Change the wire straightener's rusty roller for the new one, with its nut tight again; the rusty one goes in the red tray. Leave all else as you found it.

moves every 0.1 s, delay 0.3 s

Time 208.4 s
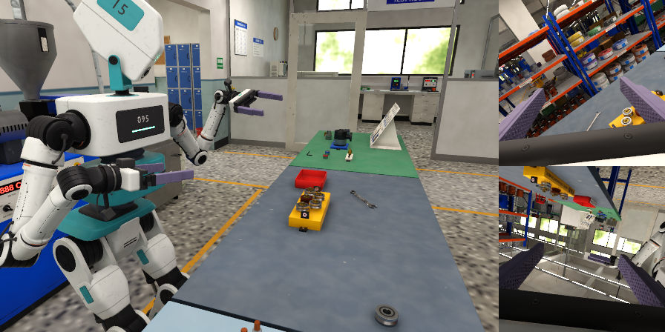C516 R449564472567512573426506567128e351607439 L523530584579507439441537428128e437593630

hold
B501500505
B503500518
B507500534
R501500501 L500500501 B510500548
L500500501 B512501558
B512501564
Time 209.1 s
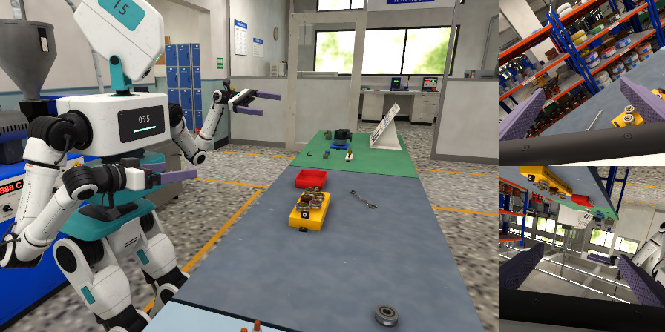C516 R451564474565512575424506564128e354607438 L522530589581507442444537426128e436593631

B512501564
B511501559
L500500500 B510500549
B507500535
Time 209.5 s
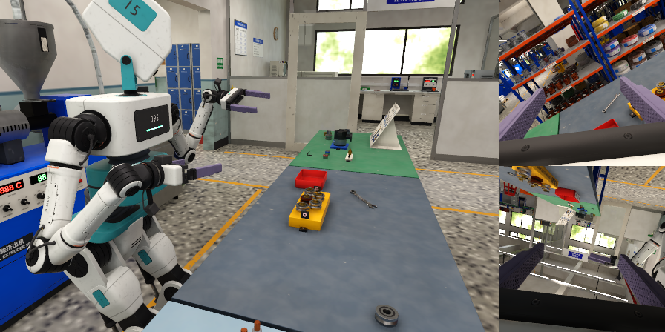C516 R467564488548512587412506547128e381607432 L512530615591507460460537416128e418593638

L500500499 B503500519
B504500504
R499500499 L501500499 B513500495
B528500491
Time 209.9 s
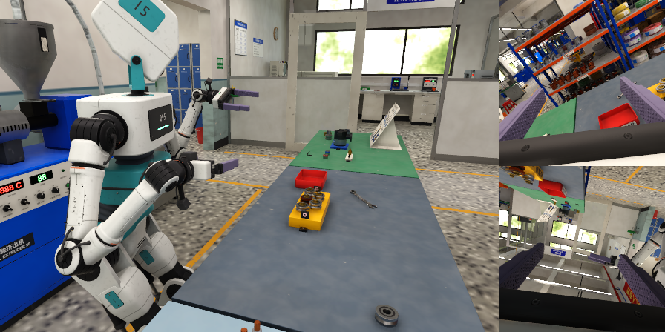C516 R474564497538512592407506537128e393607432 L505530627595507470470537412128e409593640

B541500488
B551499486
B557499484
B559499483
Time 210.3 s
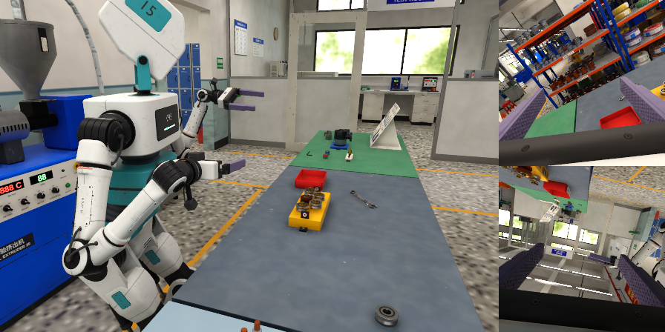C516 R482564494539512591408506539128e399607431 L514530624595507469469537412128e416593639

B556499484
B550499486
B540500488
B528500492
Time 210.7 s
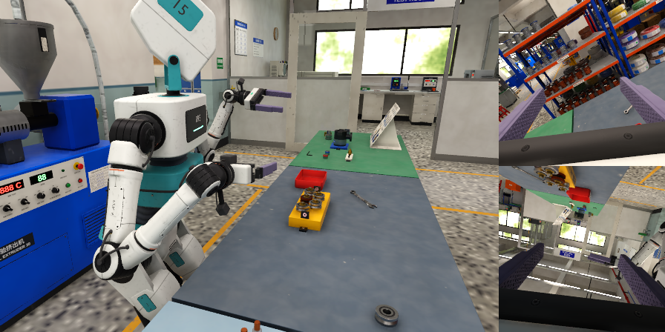C516 R508564485544512589410506544128e423607426 L548530613593507464464537414128e453593633

B514500496
hold
hold
hold
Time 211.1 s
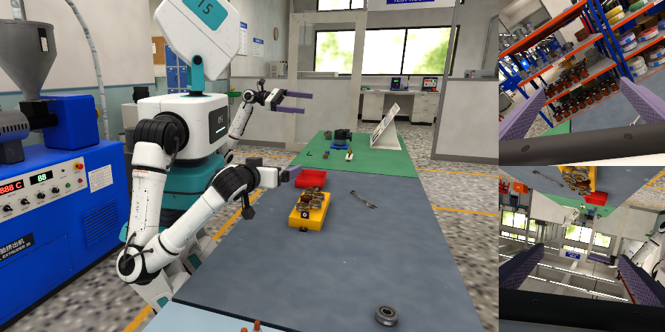C516 R521564480546512588411506546128e434607424 L564530607592507461461537415128e469593630

hold
hold
hold
R501500505498498502500 L504503498499501501500
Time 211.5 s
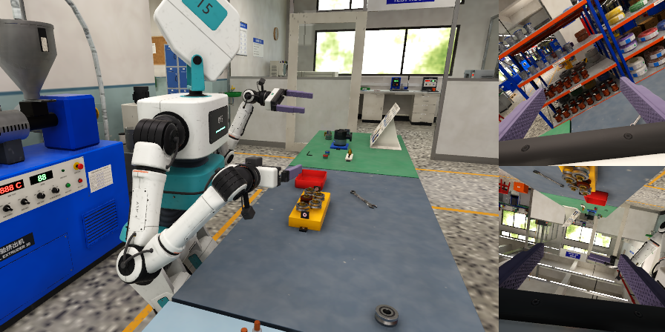C516 R520564481547512588411506546128e434607424 L563530608592507461461537415128e469593630

R502501511495497504460 L509508495498503503460
R503504516490496508460 L516514491496505505460
R503505518486495512460 L522519486494507506460
R505508513483497515460 L528524481494509507500
R508511504480501517460 L530527477494510509460
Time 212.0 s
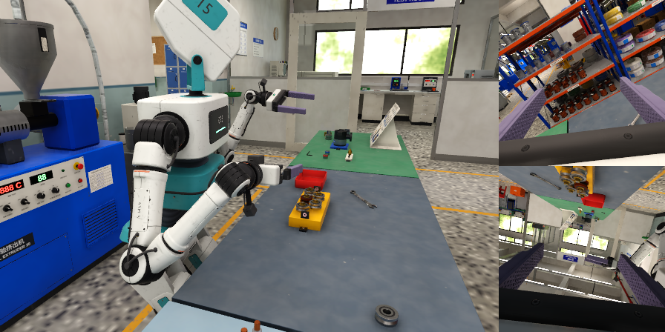C516 R520564483544516588410505544128e438606421 L565532606591508459459534416128e469593630

R510513492479507516500e546464477 L529527472494511509460
R512515480481512514500e533468484 L527527468495511509460
R513516470483516512500e519473485 L525525465497511509460
R514517463484519510500e510477486 L523524463499512508460
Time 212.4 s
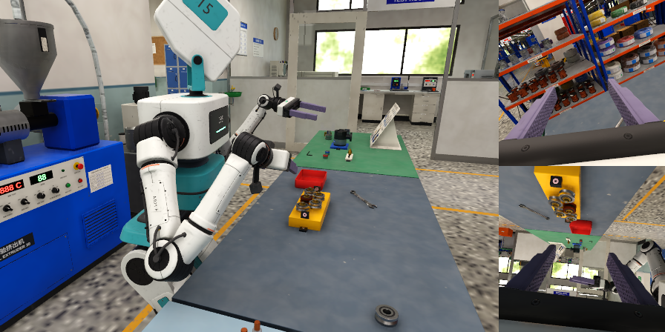C516 R523567489534547582409495540082e459593406 L577542598583514446444521420088e474591632

R514517457486521508500e500482487 L520524461500512508463
R513516454489522506500e492485486 L517524459501511508500
R511514455491522505500e485480481 L514522457502511507500
R509512459493520503500e484480482 L513522456503512507500e534493488
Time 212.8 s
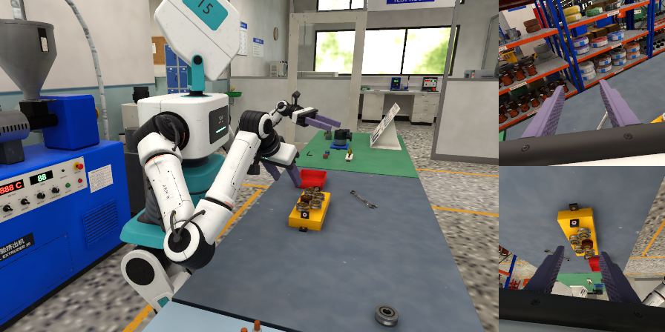C516 R529575476538573556422493562060e469580400 L589553583570521431429509430049e483586634

R506507470495514501500 L511522456504512507500e536495483
R503505481497508501500 L508523455506512507500e536495479
R502502491499504500500 L505523455508512507500e536494476
L503524456509513507500
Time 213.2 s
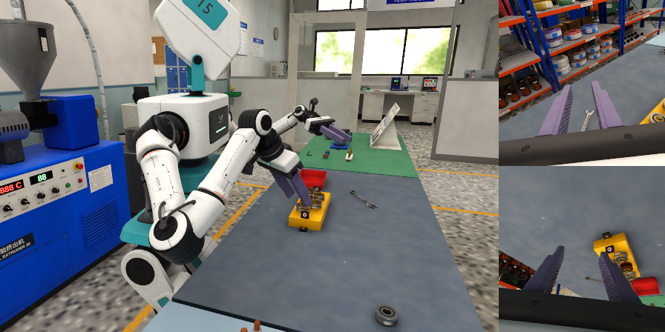C516 R534581455547583529449499586060e462572391 L597565561550532420415500447034e501581629

L501525457511513507500
L500525459514513507500
L499523464517513507500
L499521471520512506500
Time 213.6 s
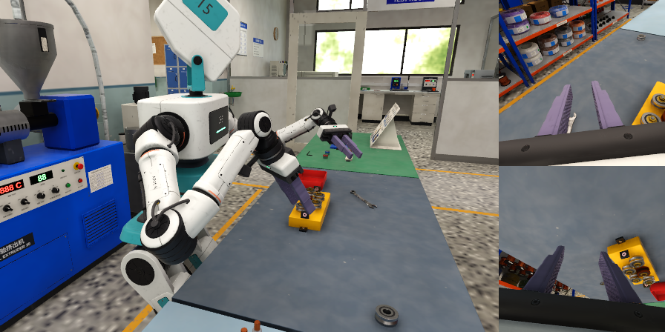C516 R535582451549584525454500589060e461572391 L599574544532544416408496462034e513579621

L501519484523511505500
L503517496525509505500
L506515510527507504500
L510514522528505502500
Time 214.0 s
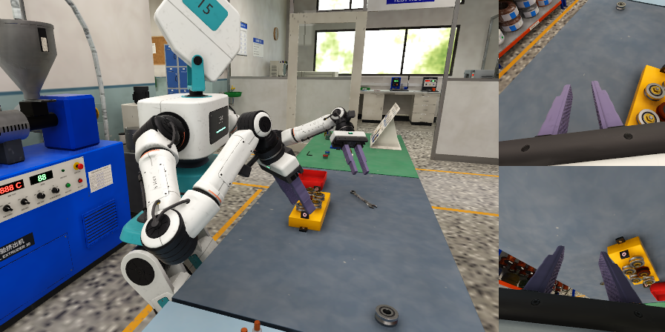C516 R535582452549584525454500589060e462572391 L599586527508570429402493482034e532567602

L514512535528502500500
L516510542527499499500
L516507543523498499500
L514506538518497499500
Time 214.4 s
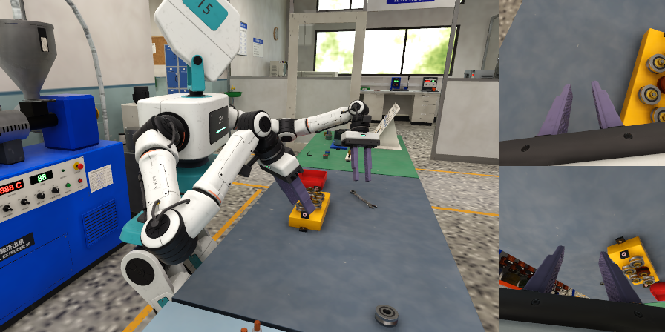C516 R535582452549584525454500589060e462572391 L601592531498591458401492489034e539555591

L510505528513497498500
L507503517508499498500
L504501508504500499500
hold
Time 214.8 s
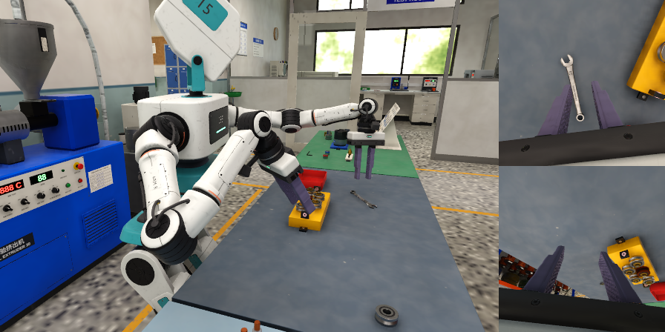C516 R535582452549584525454500589060e462572391 L608596551499600495401498484034e542545584

hold
hold
hold
hold
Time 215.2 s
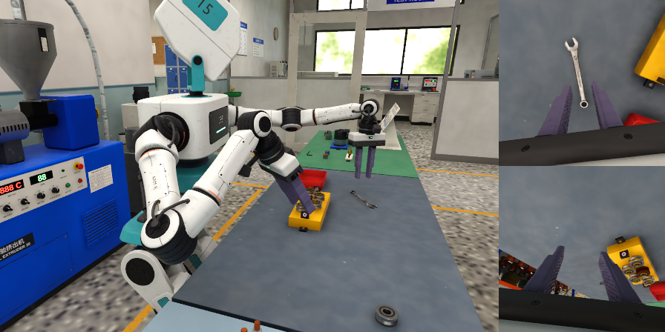C516 R535582452549584525454500589060e462572391 L610596554500600500401500484034e542544584

L499500500
hold
hold
hold
L501504500
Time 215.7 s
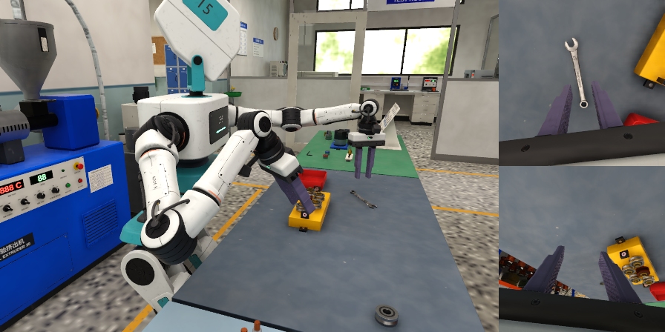C516 R535582452549584525454500589060e462572391 L609597554500600500401500484034e542544584

L501510500500499500500
L502518500
L503524501500499500500
L503529501500499500500
L503531500500499500500
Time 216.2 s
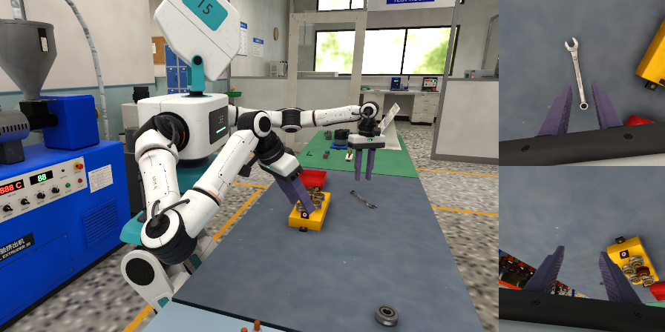C516 R535582452549584525454500589060e462572391 L610601554500600500402500483034e542546584

L503528500500499500500
L502523500
L501517501500499499500
L501512501
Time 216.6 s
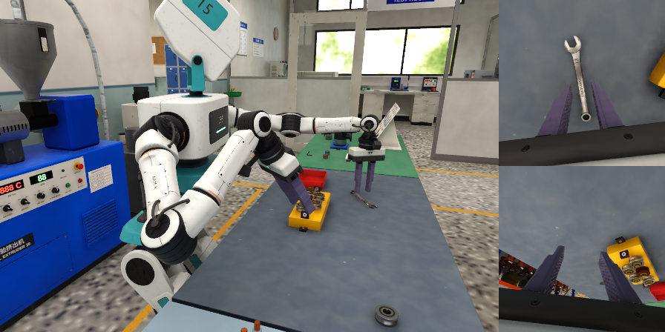C516 R535582452549584525454500589060e462572391 L611613554499600500402499481034e542550582

L501507500
L500504499
hold
L500501500
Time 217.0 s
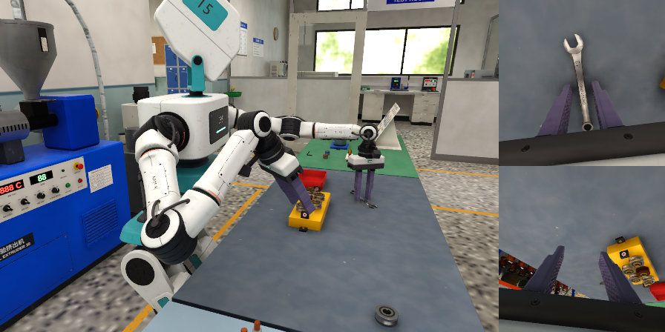C516 R535582452549584525454500589060e462572391 L612619555500600500402500480034e541553581

hold
hold
L500501500500500500466
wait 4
R500500500
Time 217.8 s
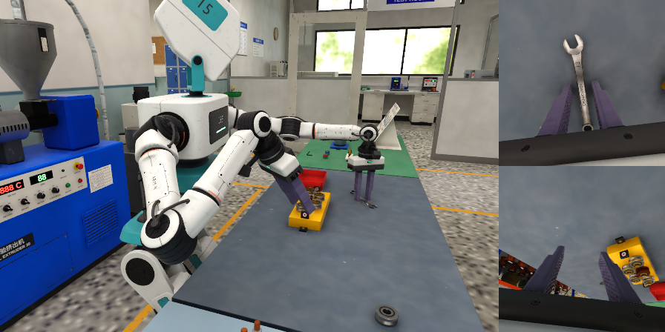C516 R535582452549584525454500589060e462572391 L612620554500600500402500480033e541553581

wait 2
L500497501
L499491500500499500500
L497479499500497500500
L493469499500495500500e500496509
L487464497500491500500
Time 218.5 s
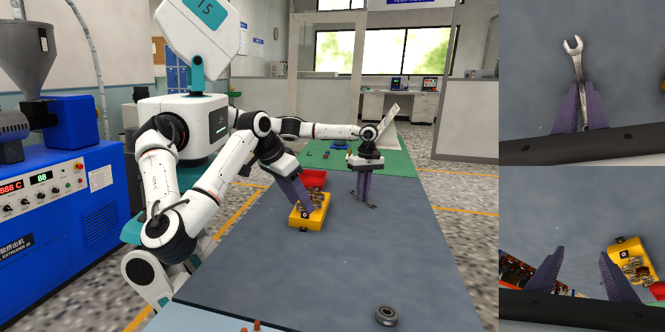C516 R535582452549584525454500589060e461572391 L611620555500600500402500480012e541553581

L479464496500489501500
L469471495500488501500e496499525
L461482493500487501500e493498532
L453492492499487501500e491498535
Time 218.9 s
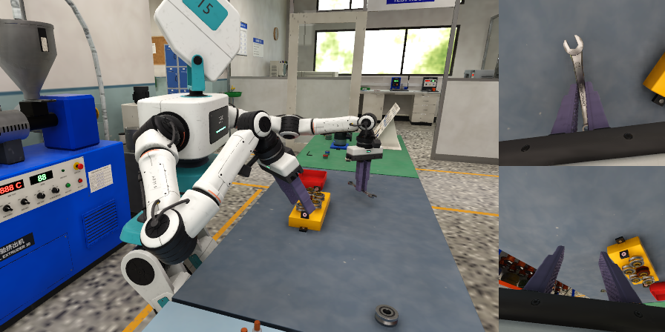C516 R535582452549584525454500589060e461572391 L608607554501600500404501472012e541552586

L448497491499487502500e490494534
L446500490500487502500e490490530
L446500490500487502500e491484526
L445500490499487502500e492488520
